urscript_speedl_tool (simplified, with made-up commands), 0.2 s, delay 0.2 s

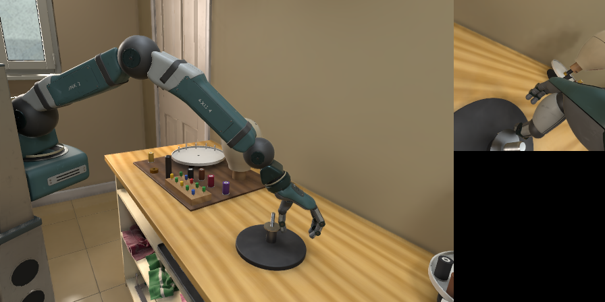R 198 441 688, -1 100 0, 99 1 -16, 57, tips 16 14 125, 24 86 125, 6 86 125. Camera 1308, 1 32 95, 100 -3 0

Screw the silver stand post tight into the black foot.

speedl(in_tool([0.015, -0.096, 0.001, -0.01, 0.02, -0.02]), a=5)
rq_move(85)
set_thumb([0.003, -0.014, 0.000])
set_index([0.000, 0.000, 0.000])
set_middle([0.000, 0.000, 0.000])
